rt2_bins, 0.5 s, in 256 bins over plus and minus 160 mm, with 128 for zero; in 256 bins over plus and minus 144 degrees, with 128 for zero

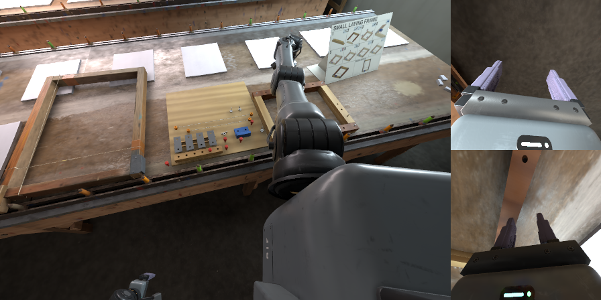R -43 -911 844, 0 0 -100, 77 -64 -1, 44. L 463 128 618, 0 0 -100, 0 100 0, 94. Base. Head -83 60. Camera 168 -66 1488, 6 -49 -87, -99 -12 0

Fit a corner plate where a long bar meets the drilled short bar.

0 204 132 130 128 128 171 136 128 128 128 128 128 128 0 128 128 128 128 128
